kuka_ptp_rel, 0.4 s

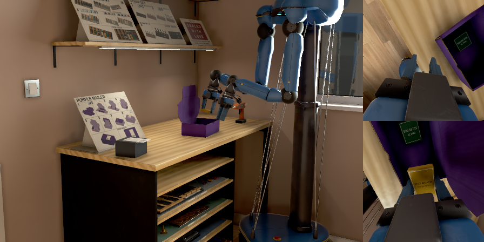R joints -10 -1 113 -2 -99 -44, 463 -158 133, 22 0 -97, 79 -59 18, 54. L joints -29 -5 114 -13 -93 39, 432 78 120, 33 7 -94, 21 -98 0, 36. Torso joints 845. Base. Camera 971 2402 493, -13 -98 -16, -99 13 1

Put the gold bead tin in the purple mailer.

R: PTP_REL {A1 -3.23, A2 1.98, A3 -4.83, A4 -0.86, A5 3.33, A6 0.13}
R: GRIP(51.8)
L: PTP_REL {A1 -0.16, A2 -0.01, A3 0.05, A4 -0.09, A5 -0.06, A6 0.13}
